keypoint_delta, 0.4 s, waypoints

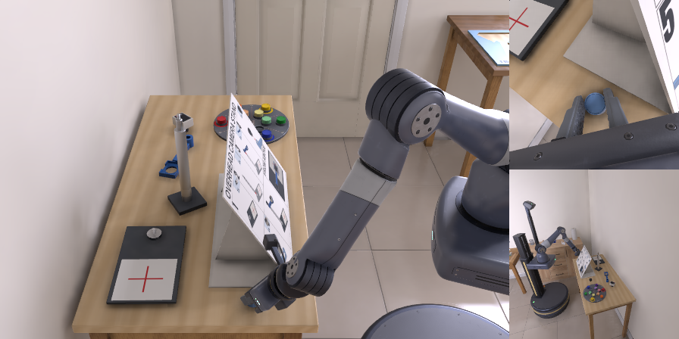R -5 873 724, -46 78 43, 69 1 72, 29. Base. Camera 898, 0 60 80, 100 0 0

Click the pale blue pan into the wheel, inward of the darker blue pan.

R500488499521501522480500480 B500500500
